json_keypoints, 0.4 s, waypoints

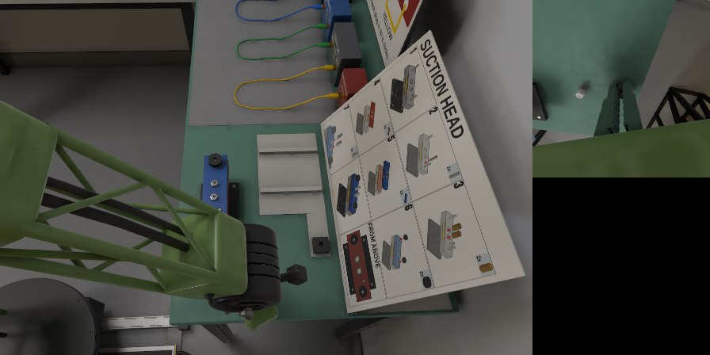R 741 -160 0, 0 0 -100, 20 -98 0, 8. Base. Camera 726 -272 674, 16 45 -88, 95 -30 2
{"arm": {"points": [741.1, -160.6, 119.8, 738.5, -146.7, -0.1, 744.2, -174.3, -0.2]}, "base": [0.0, 0.0, 0.000]}

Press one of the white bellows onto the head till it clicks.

{"arm": {"points": [741.2, -160.6, 126.4, 739.4, -150.5, 6.4, 743.4, -170.4, 6.4]}, "base": [-0.1, 0.0, 0.000]}
